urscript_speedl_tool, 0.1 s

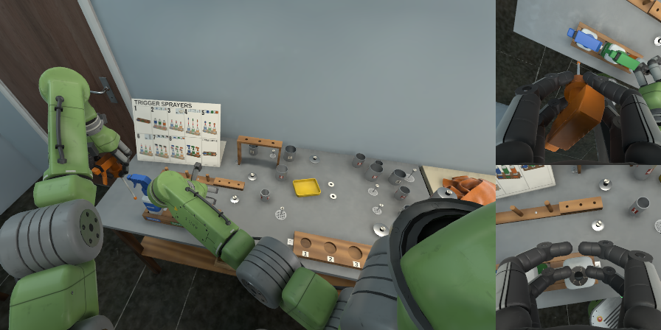R -152 666 469, 19 82 54, 95 0 -33, 6, tips 18 -14 130, 18 8 129, -18 16 131, -18 -17 131. L -380 497 430, 0 100 0, 98 0 20, 11, tips 19 13 146, 18 -14 146, -18 -14 145, -18 14 146. Base. Head -22 48. Camera 841, 0 74 67, 100 0 0

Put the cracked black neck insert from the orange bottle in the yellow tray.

speedl(in_tool([0.009, 0.008, -0.007, 0.00, 0.00, 0.00]), a=5) # right
rq_move(255) # right
set_thumb([0.000, 0.028, -0.020]) # right
set_index([0.000, -0.042, -0.036]) # right
set_middle([0.000, -0.039, -0.029]) # right
set_ring([0.000, 0.041, -0.029]) # right
speedl(in_tool([0.000, 0.000, 0.000, 0.00, 0.00, 0.00]), a=5) # left
rq_move(255) # left
set_thumb([0.000, 0.000, 0.000]) # left
set_index([0.000, 0.000, 0.000]) # left
set_middle([0.000, 0.000, 0.000]) # left
set_ring([0.000, 0.000, 0.000]) # left
set_base([0.000, 0.000, 0.00])
set_head([0.00, 0.00])
